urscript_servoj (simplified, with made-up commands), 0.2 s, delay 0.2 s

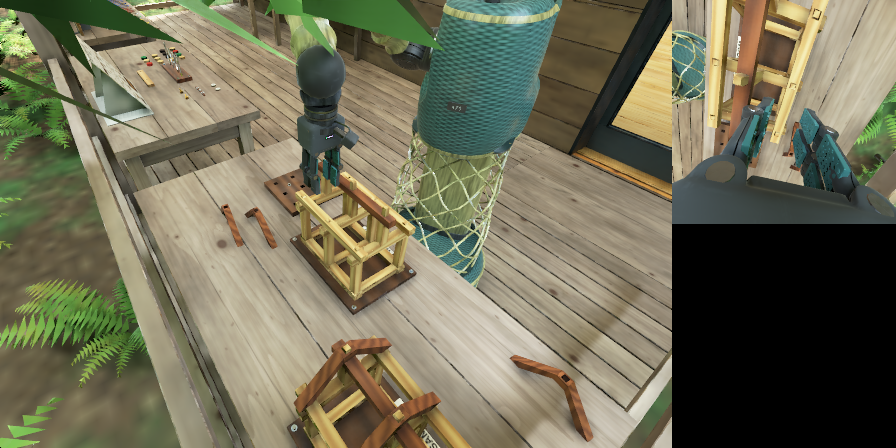R joints 133 24 43 90 -50 -72 -24, 805 -136 277, -1 -3 -100, 91 -41 0, 38. Torso joints 592. Base. Camera 1336 211 743, -62 -37 -69, -50 86 0
servoj([2.3150, 0.4225, 0.7576, 1.5627, -0.8701, -1.2555, -0.4170])
rq_move(169)
set_torso([0.592])
set_base([0.000, 0.000, 0.0000])

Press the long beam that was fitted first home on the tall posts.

servoj([2.2504, 0.4398, 0.7293, 1.6007, -0.9164, -1.1385, -0.3954])
rq_move(255)
set_base([0.000, 0.000, 0.0002])
